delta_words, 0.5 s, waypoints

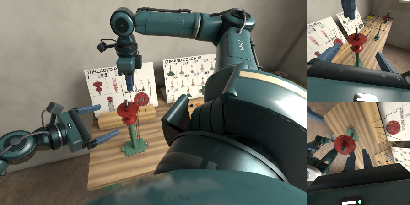R -88 293 411, -3 100 0, 1 0 100, 22. L -163 345 285, 67 34 66, 63 21 -75, 110. Base. Head -55 43. Camera 659, 0 68 73, 100 0 0

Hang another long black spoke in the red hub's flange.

R left 58 down 38 away 109 ccw 13 tipright 1 L right 0 B500500500 E500500
